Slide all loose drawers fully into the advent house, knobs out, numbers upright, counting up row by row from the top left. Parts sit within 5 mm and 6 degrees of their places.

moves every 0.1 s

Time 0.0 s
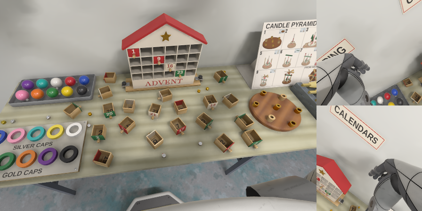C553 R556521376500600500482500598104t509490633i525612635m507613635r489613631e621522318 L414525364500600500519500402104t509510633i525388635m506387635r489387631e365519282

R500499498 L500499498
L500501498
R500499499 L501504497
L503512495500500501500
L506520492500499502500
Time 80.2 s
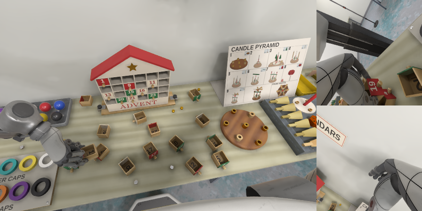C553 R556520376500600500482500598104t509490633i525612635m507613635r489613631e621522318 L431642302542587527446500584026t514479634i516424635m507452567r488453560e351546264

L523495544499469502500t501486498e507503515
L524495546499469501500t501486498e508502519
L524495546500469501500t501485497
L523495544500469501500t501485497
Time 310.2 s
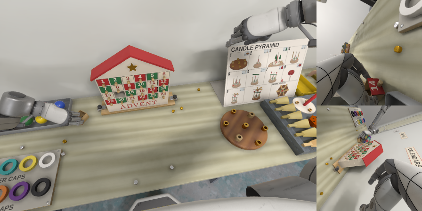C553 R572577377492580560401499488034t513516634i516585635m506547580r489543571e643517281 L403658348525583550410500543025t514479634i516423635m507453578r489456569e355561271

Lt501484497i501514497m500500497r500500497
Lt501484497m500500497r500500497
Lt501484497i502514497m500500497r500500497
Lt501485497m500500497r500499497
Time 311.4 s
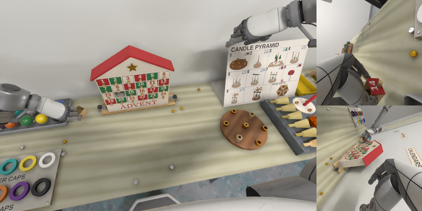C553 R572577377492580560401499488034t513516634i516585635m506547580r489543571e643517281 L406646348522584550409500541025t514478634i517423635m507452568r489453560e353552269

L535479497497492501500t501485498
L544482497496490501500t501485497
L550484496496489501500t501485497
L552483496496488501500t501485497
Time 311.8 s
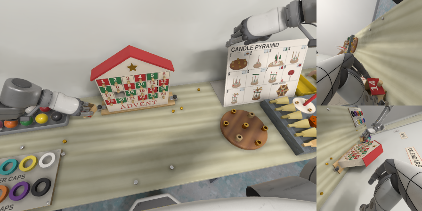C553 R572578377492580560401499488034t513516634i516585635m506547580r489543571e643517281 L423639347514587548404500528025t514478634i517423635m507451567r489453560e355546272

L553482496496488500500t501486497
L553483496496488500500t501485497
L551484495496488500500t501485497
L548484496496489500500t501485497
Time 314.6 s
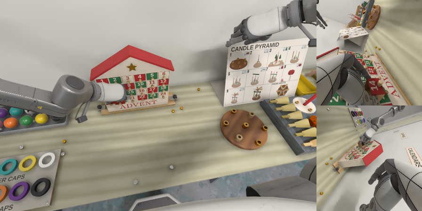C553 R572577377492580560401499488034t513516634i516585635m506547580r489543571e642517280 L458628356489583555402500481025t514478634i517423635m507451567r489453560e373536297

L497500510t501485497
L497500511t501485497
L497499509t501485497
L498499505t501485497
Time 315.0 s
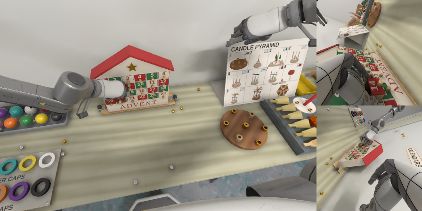C553 R572577377492580560401499488034t513516634i516585635m506547580r489543571e642517280 L457629360489583555402500481025t514478634i517423635m507451567r489453560e373537298

Lt501485497
Lt501485497
Lt501485497
Lt501489498i501511498
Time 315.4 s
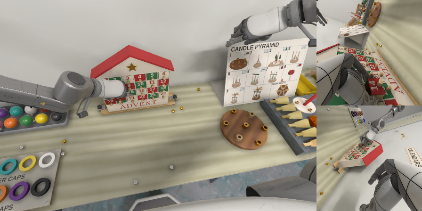C553 R572577377492580560401499488034t513516634i516585635m506547580r489543571e642517281 L457629361489583555402500481025t514478634i517423635m507451567r489453560e373537298

Lt500496499i500504499
Lt500501500i500499500
hold
Lt500501500i500499500
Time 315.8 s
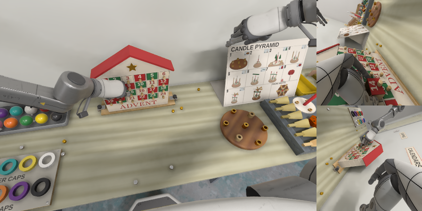C553 R572577377492580560401499488034t513516634i516585635m506547580r489543571e642517281 L457629361489582556402500481028t514480634i517421636m507451567r489453560e373537298

hold
Lt499503500i500497500
Lt499504500i500495500m500501504r500502503
Lt500503500m500502507r500502504
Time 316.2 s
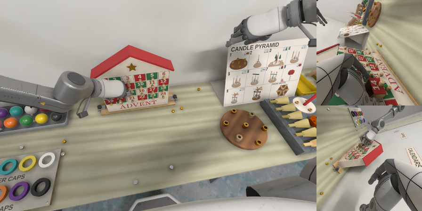C553 R572577377492580560401499488034t513516634i516585635m506547580r489543571e642517281 L457629361489582556402500481033t513483634i516417636m507452569r489454562e373537298

Lt500501500m500502508r500503510
L500499498m500501508r500501508
L501500493i500498500r500501506
L502500487m500499504r500500506
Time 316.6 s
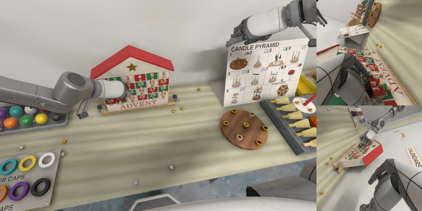C553 R572577377492580560401499488034t513516634i516585635m506547580r489543571e642517280 L458629359489583555402500481033t513484634i516415636m507453579r489456571e373537297

L503501480t500501500r500500502
L504502476
L507506479r500500498
L510509486
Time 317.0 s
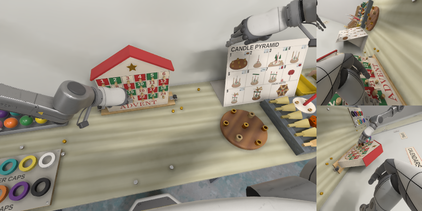C553 R572577377492580560401499488034t513516634i516585635m506547580r489543571e643517281 L460631351490583555402500481035t513484634i516414636m507453580r489456572e372538297

L515511494e512510513
L517509500e515508515
L515505504e513505513
L510501505e511504509
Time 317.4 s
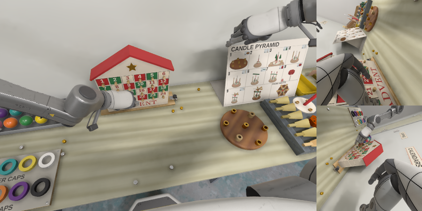C553 R572577377492580560401499488034t513516634i516585635m506547580r489543571e642517280 L466634352489583555402500481035t513484634i516414636m507453580r489456572e377541302

L504498508e506502505
L499498510e502501502
L496499512e503500502
L496500512e503501502
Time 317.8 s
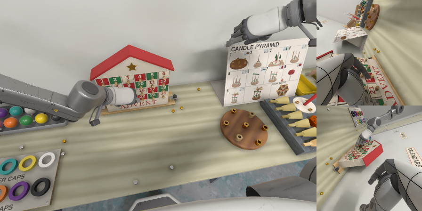C553 R572577377492580560401499488034t513516634i516585635m506547580r489543571e642517280 L467634357489583555402500481035t513484634i516414636m507453580r489456572e379541303

L497499512e502500502
L498500509e502502502
Le501502501
Lt500499500
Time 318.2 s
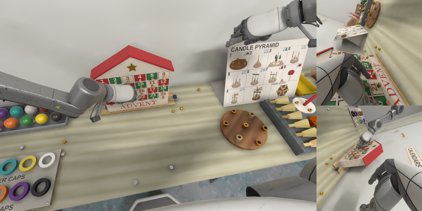C553 R572577377492580560401499488034t513516634i516585635m506547580r489543571e642517280 L466634360489583555402500481036t513485634i516414636m507453580r489456572e379542304

Lt500498500
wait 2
L500498496
L500496491
L496492486t501498500
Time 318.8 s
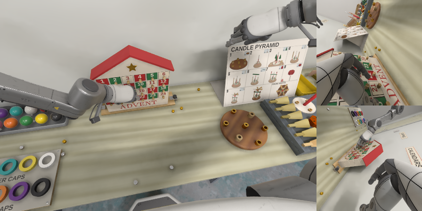C553 R572577377492580560401499488034t513516634i516585635m506547580r489543571e642517280 L466633358490583555402500481035t513484634i516414636m507453580r489456572e379541303

L490489483t500499500
L479491479
L468495475t500501500e475493474
L459499471500500501500e468496465
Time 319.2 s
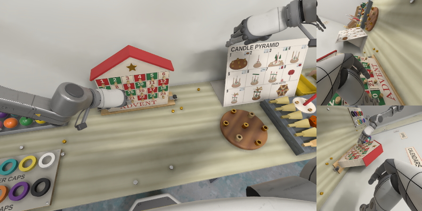C553 R572577377492580560401499488034t513516634i516585635m506547580r489543571e642517280 L456630349489582556402500481034t513484634i516414636m507453580r489456572e371538296

L454500469e466498458
L452501467500500501500
L453500467500500502500
L458501470
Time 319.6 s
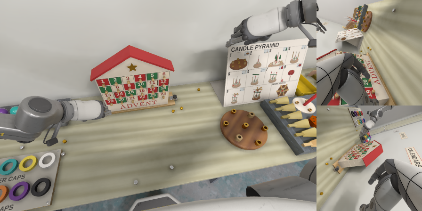C553 R572577377492580560401499488034t513516634i516585635m506547580r489543571e643517281 L438630336488582556402498481035t513484634i516414636m507453580r489456572e358537276

L464501475
L473501482
L481500487
L490500493
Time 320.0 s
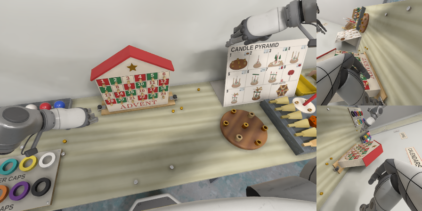C553 R572577377492580560401499488034t513516634i516585635m506547580r489543571e643517281 L428631330488582556402498481035t513484634i516414636m507453580r489456572e351538261

L496499497500500501500
hold
hold
hold
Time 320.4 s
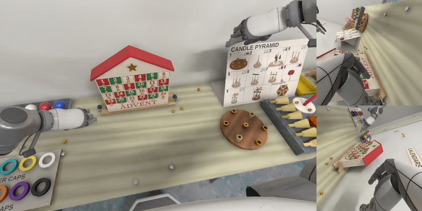C553 R572578377492580560401499488034t513516634i516585635m506547580r489543571e642517281 L427631329487582556402497481035t513484634i516414636m507453580r489456572e350537260

hold
hold
hold
hold
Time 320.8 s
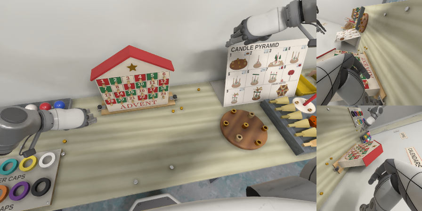C553 R572577377492580560401499488034t513516634i516585635m506547580r489543571e643517281 L427631329487582556402497481035t513484634i516414636m507453580r489456572e350537260

hold
hold
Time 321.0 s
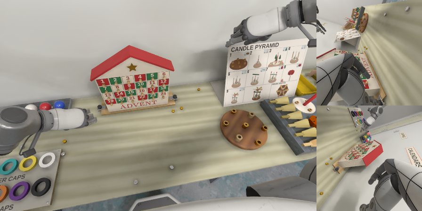C553 R572577377492580560401499488034t513516634i516585635m506547580r489543571e643517281 L427631329487582556402497481035t513484634i516414636m507453580r489456572e350537260

hold
hold
hold
hold
hold
L500500499
done
